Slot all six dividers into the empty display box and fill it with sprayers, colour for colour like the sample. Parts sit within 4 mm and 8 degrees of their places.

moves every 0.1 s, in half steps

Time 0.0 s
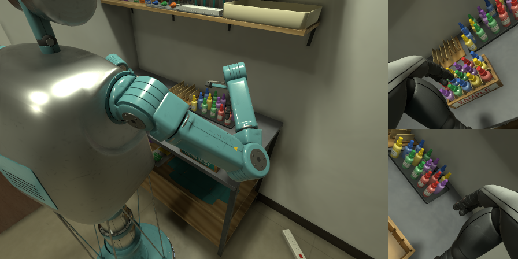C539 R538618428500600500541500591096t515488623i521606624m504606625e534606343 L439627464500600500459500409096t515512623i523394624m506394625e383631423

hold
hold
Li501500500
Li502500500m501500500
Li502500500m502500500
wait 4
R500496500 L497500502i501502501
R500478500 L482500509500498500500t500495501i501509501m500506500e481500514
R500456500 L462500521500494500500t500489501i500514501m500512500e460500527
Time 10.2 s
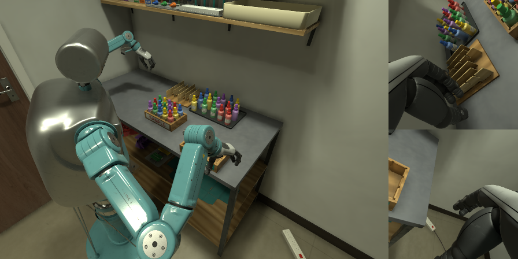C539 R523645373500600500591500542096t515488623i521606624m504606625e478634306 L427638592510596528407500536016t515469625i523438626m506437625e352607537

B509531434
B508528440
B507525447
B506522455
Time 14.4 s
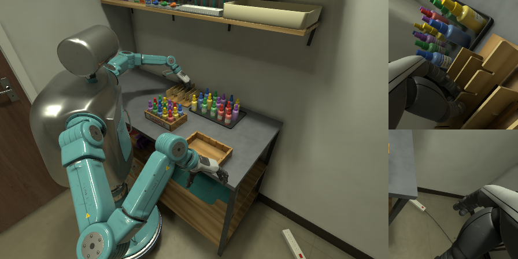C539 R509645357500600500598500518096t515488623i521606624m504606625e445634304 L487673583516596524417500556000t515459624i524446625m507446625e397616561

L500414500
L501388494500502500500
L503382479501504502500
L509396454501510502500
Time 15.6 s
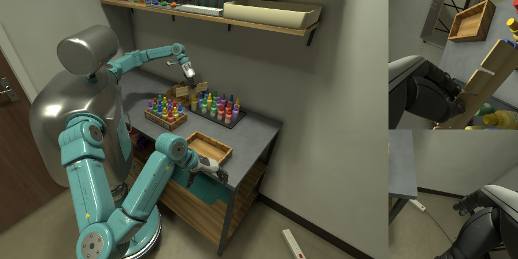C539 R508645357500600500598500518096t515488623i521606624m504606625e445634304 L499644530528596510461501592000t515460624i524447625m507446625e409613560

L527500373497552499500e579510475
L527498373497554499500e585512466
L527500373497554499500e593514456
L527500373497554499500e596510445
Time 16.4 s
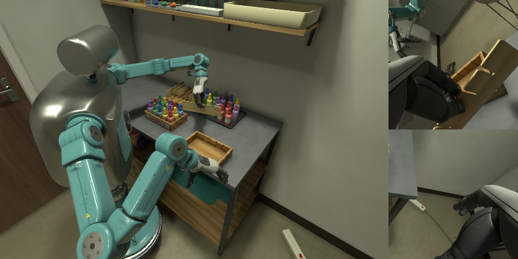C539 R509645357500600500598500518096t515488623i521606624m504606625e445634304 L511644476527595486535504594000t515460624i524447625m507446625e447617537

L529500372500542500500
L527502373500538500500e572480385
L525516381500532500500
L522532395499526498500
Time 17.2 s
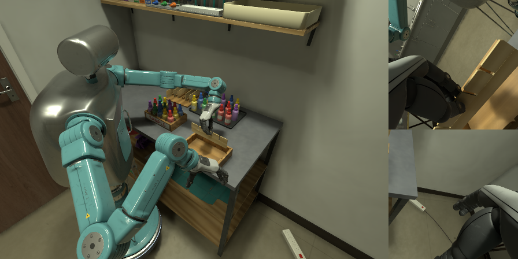C539 R509645357500600500598500518096t515488623i521606624m504606625e445634304 L518660442521595478563504577000t515460624i524447625m507446625e465620502

L502518499500500500500
hold
hold
hold
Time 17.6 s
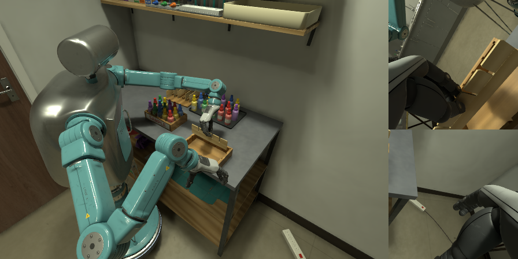C539 R509645357500600500598500518096t515488623i521606624m504606625e445634304 L518661442521595478563504577000t515460624i524447625m507446625e465621501

L503510498498498504500
L504520495494498506500
L502522496
L502516499
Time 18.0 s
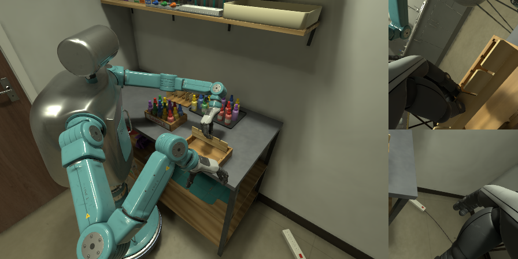C539 R509645357500600500598500518096t515488623i521606624m504606625e445634304 L519665441518595476562508578000t515460624i524447625m507446625e465623499

L500516500
L499522498
L500536500t502489496
L500546500
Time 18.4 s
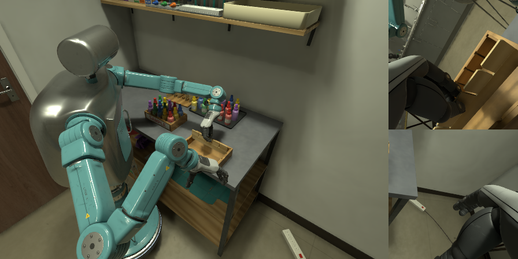C539 R509645357500600500598500518096t515488623i521606624m504606625e445634304 L519671441518595476562508578000t515460624i524447625m507446625e465625499

L500544500
L500532500
L500516500
hold
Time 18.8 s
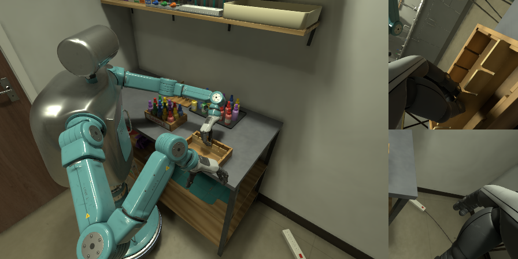C539 R509645357500600500598500518096t515488623i521606624m504606625e445634304 L519677441518595476563507578000t515460624i524447625m507446625e464629497

L500500500
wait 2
L500498500499500503500t501494498i499503499m500503499
Lt501500500i500500501m500501500
L502496499500500500500t500501500i500499500m500499500
L500496500t500501500i500499500m500498500
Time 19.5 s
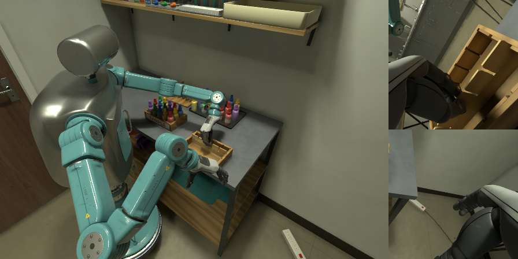C539 R509645357500600500598500518096t515488623i521606624m504606625e445634304 L519676441518595476562508578001t516461624i524446626m507445626e465628497

L500492500t500502499i500498499m500497499e501490506
L500486500t500502500i500497500m500497500
L499470503t500504500i500496500m500496500
L497450507i500496500
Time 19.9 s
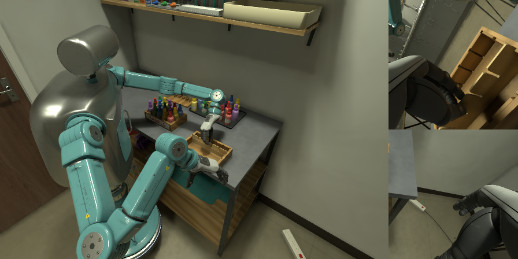C539 R509645357500600500598500518096t515488623i521606624m504606625e445634304 L519673441518595476562508578007t515464624i524443625m507442625e465626498

L492426526500496500500
L483414553500490500500t500502500
L471430586500482500500i500499500e468482612
L462456610500476500500e451490627
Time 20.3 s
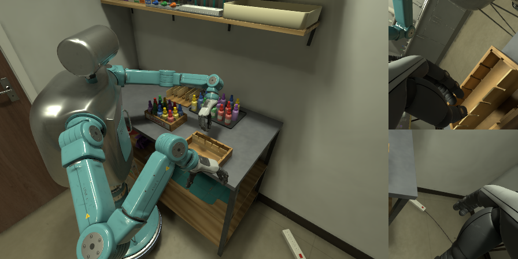C539 R509645357500600500598500518096t515488623i521606624m504606625e445634304 L516657451520595477557507582012t515466624i524440625m507440625e462621513

L458480622500472500500
L457494623500468500500
L457500623503464501500
L458500625503460501500
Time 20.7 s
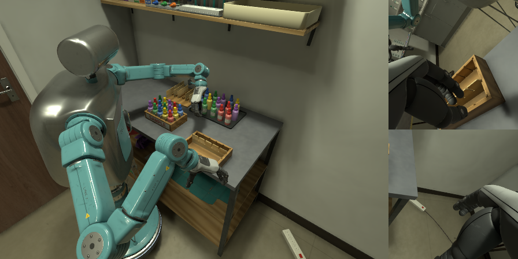C539 R509645357500600500598500518096t515488623i521606624m504606625e445634304 L507655477525595484536506593012t515467624i524440625m507440625e445623538

L459500624503458501500e398490587
L458502625503456501500e394484575
L458500625503456501500e391482563
L459500624502454499500e389478552
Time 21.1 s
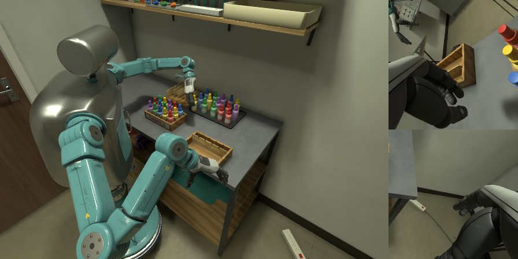C539 R509645357500600500598500518096t515488623i521606624m504606625e445634304 L498654504529596494505505600012t515467624i524440625m507440625e423620554

L459500624500454500500
L459500624501454502500
L459500624504452502500
L459500624503452501500
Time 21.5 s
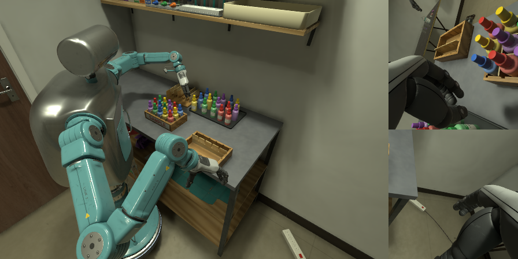C539 R509645357500600500598500518096t515488623i521606624m504606625e445634304 L489655530529596505471504596012t515467624i524440625m507440625e401614561

L459500624503454501500
L462500625503456501500
L462500625503458501500
L460502626503460501500
